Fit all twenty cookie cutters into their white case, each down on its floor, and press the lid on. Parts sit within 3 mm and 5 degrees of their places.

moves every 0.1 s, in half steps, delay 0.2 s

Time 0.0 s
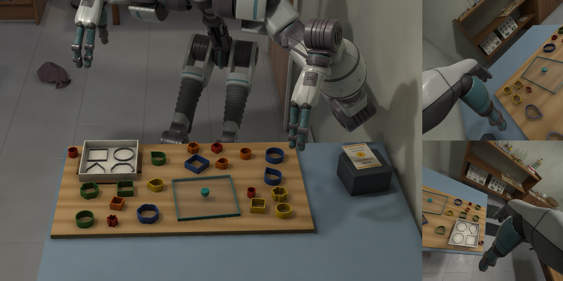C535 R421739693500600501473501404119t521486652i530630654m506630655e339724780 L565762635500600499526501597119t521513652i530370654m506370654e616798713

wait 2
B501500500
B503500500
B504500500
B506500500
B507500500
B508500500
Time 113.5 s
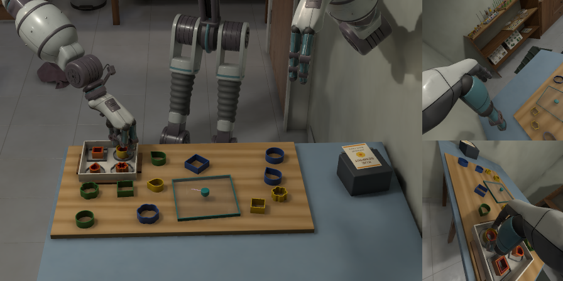C535 R438811677501600500574500433022t522529653i522588654m509555580e344699758 L558698611499600499526501597119t521513652i530370654m506370654e613723701

hold
R500500500
hold
Rt500504499i501495499
Rt500501500i500498500
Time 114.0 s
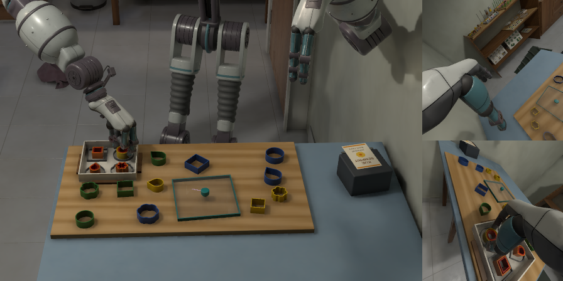C535 R438812677501600500574500433022t522529653i522588654m509555580e344698756 L558698611499600499526501597119t521513652i530370654m506370654e613723701

Rt500499500i500501500
hold
Ri500501500
Rt500499500i500501500
Rt500497500i499503500
hold
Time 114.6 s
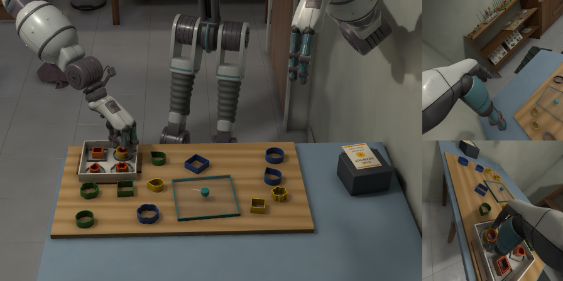C535 R438812677501600500574500433024t521528653i522589655m509555580e344698756 L558698611499600499526501597119t521513652i530370654m506370654e613723701

Rt500496500m500499504
Rt500498500m500500507
Rm500499509
Rm500500507
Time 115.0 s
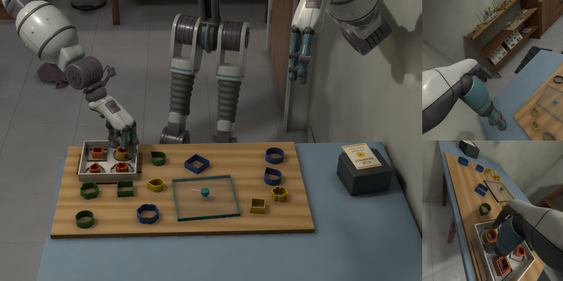C535 R438812677501600500574500433028t521524653i522592655m509554583e344698756 L558698611499600499526501597119t521513652i530370654m506370654e613723701

Rm500500505
hold
hold
R500480500t500499500i500501500
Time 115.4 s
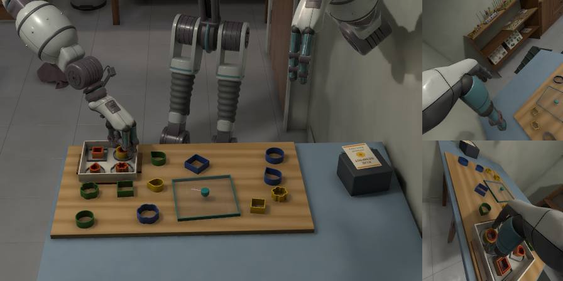C535 R438812677501600500574500433029t521524653i522592655m509554592e344698756 L558698611499600499526501597119t521513652i530370654m506370654e613723701

R500462500
R506450498i500501500
R516456497
R535460486
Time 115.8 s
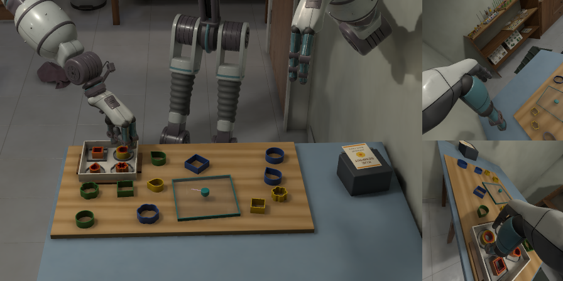C535 R438807677501600500574499433030t521523653i522593655m509554592e343696757 L558698610499600499526501597119t521513652i530370654m506370654e613723701

R556468477
R580482469500502500500e540508442
R595494462e553520432
R606500458
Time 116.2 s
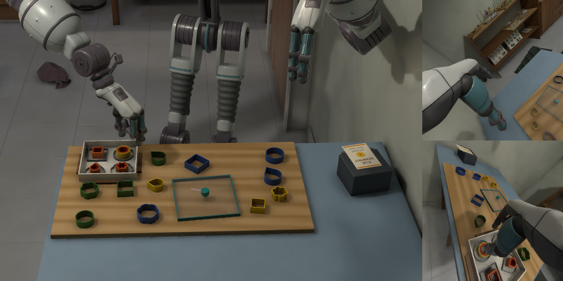C535 R447799673501600500574500433030t521523653i522593655m509554592e345693754 L558698611500600499526501597119t521513652i530370654m506370654e613723701

R605498456500502500500
R604498459
R602500459498502501500
R604498457498502501500
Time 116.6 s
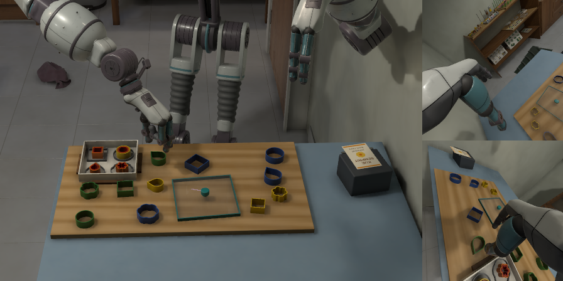C535 R468799665501600501573500432030t521523653i522593655m509554592e358698739 L558698610500600499526501597119t521513652i530370654m506370654e613723701

R604500459e582520436
R606500458498502501500e585516440
R604500459498502501500
R604498457
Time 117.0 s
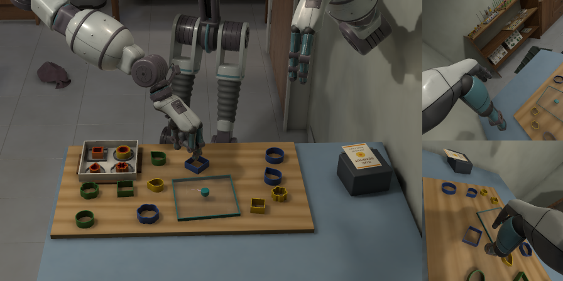C535 R489799656500600501572501431030t521523653i522593655m509554592e374702725 L558698611500600499526501597119t521513652i530370654m506370654e613723701

R604498457497502499500
R604500459498504501500
R604500459
R604500459
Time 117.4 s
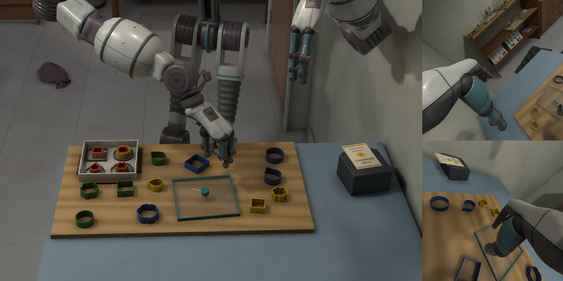C535 R511799647500600501571501430030t521523653i522593655m509554592e393706714 L558698611500600499526501597119t521513652i530370654m506370654e613723701

R604500457497502499500
R604500459
R600500458498502501500e605526486
R587498464498502501500e590548499
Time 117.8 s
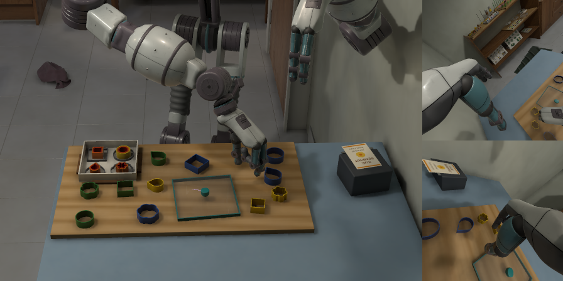C535 R533799638500600501570501429030t521523653i522593655m509554592e414708706 L558698611500600499526501597119t521513652i530370654m506370654e613723701

R568504471e571564510
R544518479e552568516
R525536485e538564519
R512546492e525550517
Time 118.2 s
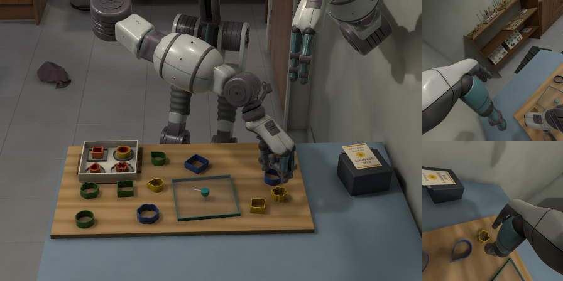C535 R550799631499600501569501428030t521523653i522593655m509554592e434716705 L558698611500600499526501597119t521513652i530370654m506370654e613723701

R503546497e515534512
R500526500
R498510501
hold
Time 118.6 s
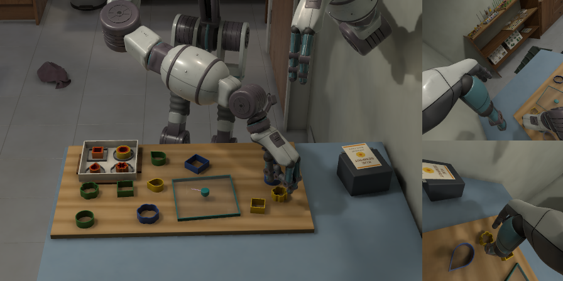C535 R553808630499600501569501428030t521523653i522593655m509554592e440727708 L558698610499600499526501597119t521513652i530370654m506370654e613723701

hold
R500512500500502500500
R502522499
R502528499
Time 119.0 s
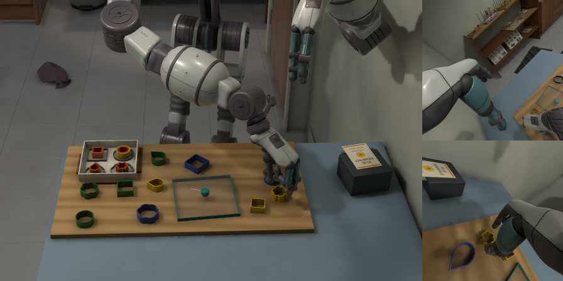C535 R552808630499600500569500428030t521523653i522593655m509554592e440727709 L558698611499600499526501597119t521513652i530370654m506370654e613723701

R501524497
R500516500
hold
hold
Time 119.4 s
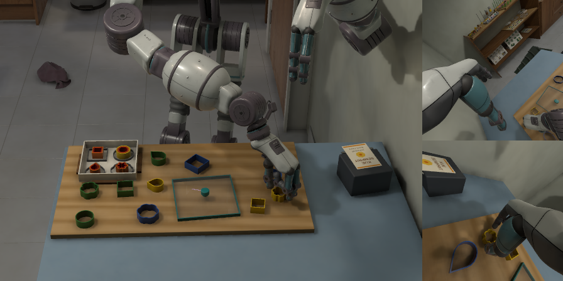C535 R553813630499600500569501427030t521523653i522593655m509554592e442729709 L558698611499600499526501597119t521513652i530370654m506370654e613723701

Rt500503500i500499500
Rt500506500i500495500
Ri501492500
Rt500505500i500495500
Rt500504500i500495500
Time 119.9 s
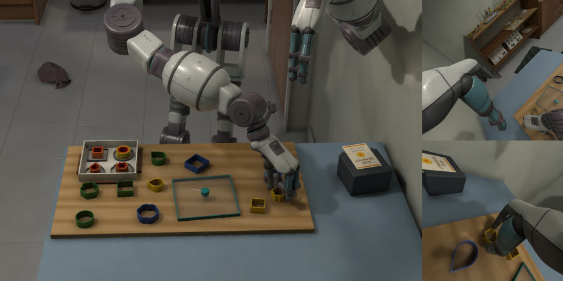C535 R553814630499600500569501427025t521527653i522590655m509554592e442730710 L558698611499600499526501597119t521513652i530370654m506370654e613723701

Rt500500499i500499500
Rt500503499i500496499m500500499
Rt501504499i501495499m500499496
Rt501505499
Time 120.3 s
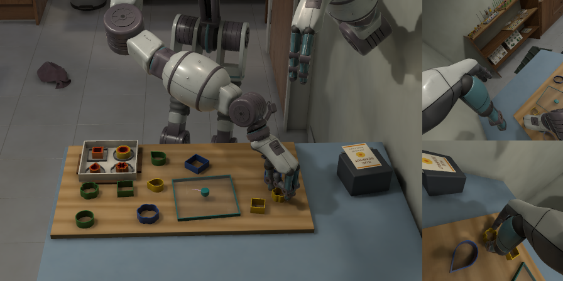C535 R553814630499600500569501427021t521529653i522587655m509554592e442730710 L558698611499600499526501597119t521513652i530370654m506370654e613723701

Rm500500496
Rm500500496
Ri500495499m500500496
Rm500500496
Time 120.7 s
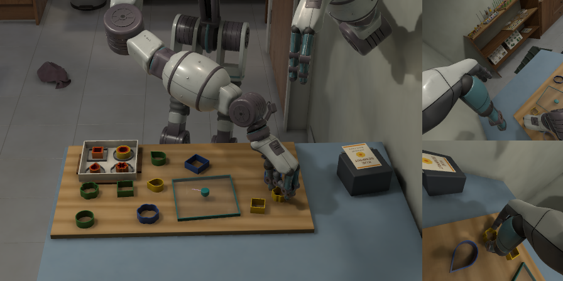C535 R553814630499600500569501427019t522530653i523586655m509554587e442730710 L558698611499600499526501597119t521513652i530370654m506370654e613723701

R500496500
R500480500t500505499m500501497
R498462501
R492454503500504500500
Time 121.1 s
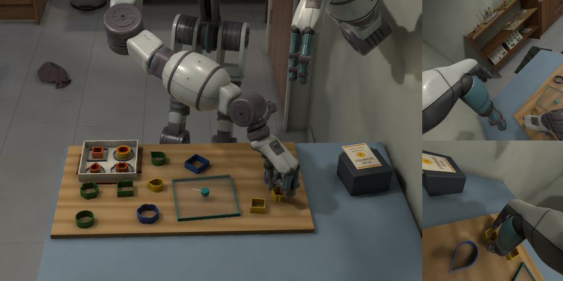C535 R553813630499600500569501427019t522530653i522586654m509554583e442730710 L558698611499600499526501597119t521513652i530370654m506370654e613723701

R483454506502508499500
R463452508502516499500
R439454514500526500500
R414472521500538500500e414504514
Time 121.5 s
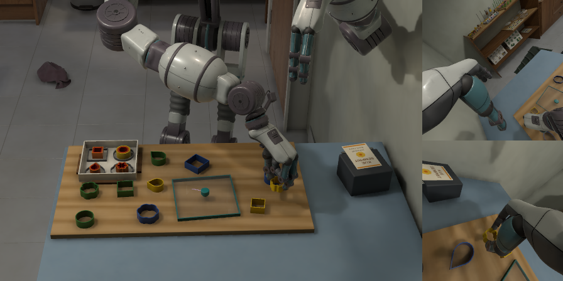C535 R550804631500600501566501425020t522530653i522586654m509555581e438726708 L558698611499600499526501597119t521513652i530370654m506370654e613723701

R394490525500548500500e411518524
R385502528501552502500e413524529
R385500528501552502500e418520532
R387502528503552501500e426520531
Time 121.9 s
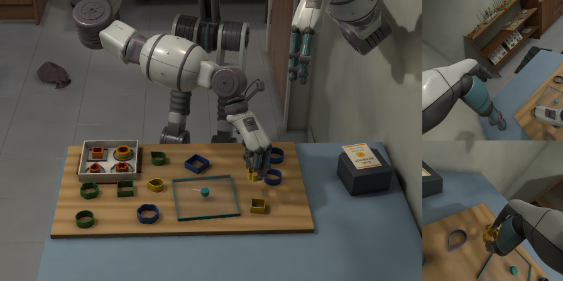C535 R532799635500600500542500409020t522530653i522586654m509555581e421726711 L558698611499600499526501597119t521513652i530370654m506370654e613723701

R386502526503552501500e431518534
R387504528501552502500
R385504528501552502500
R385504528501552504500
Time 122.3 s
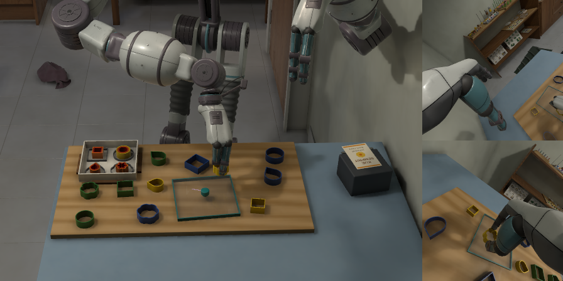C535 R508799641501600500506500400020t522530653i522586654m509555581e405730718 L558698611499600499526501597119t521513652i530370654m506370654e613723701

R385504528501552504500
R387502528501552504500
R385504528503552501500e449488524
R387504528503552501500e448464513
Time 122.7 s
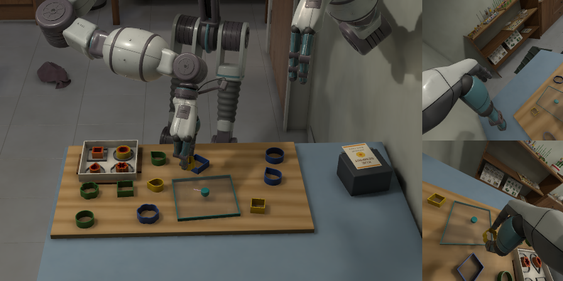C535 R485798647500600500469500405020t522530653i522586654m509555581e392733725 L558698611499600499526501597119t521513652i530370654m506370654e613723701

R385502528501552504500e448440503
R387502528501552504500e453438503
R389502527503552501500e455442505
R402502522503546501500e464452506
